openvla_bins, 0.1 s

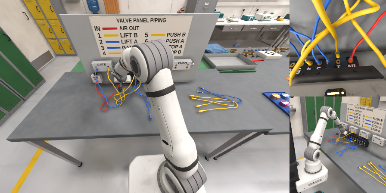R -156 -98 827, -2 22 98, -100 3 -2, 13. Base. Head -3 46. Camera 597, 0 -70 -72

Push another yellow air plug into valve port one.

128 126 130 129 128 128 0 128 128 128 128 128
